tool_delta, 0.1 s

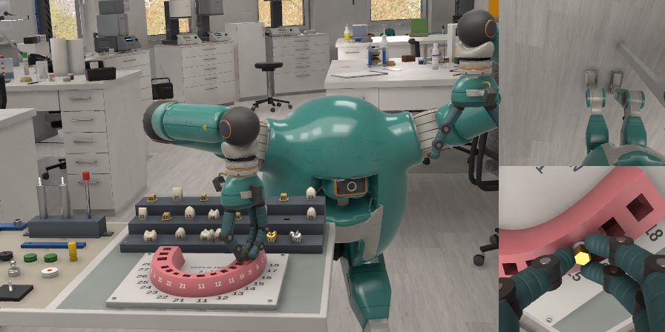R -27 449 1264, 0 100 0, 75 0 67, 4, tips 0 -13 145, 12 10 147, -12 6 146. L 426 302 1383, 0 100 0, -100 0 -3, 126, tips 0 75 145, 12 -74 147, -12 -74 147. Base. Camera 510, -1 22 97, 100 4 0

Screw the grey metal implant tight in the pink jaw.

R500500500500500506496t500507497i500494497m500497499 L500500500 B500500500
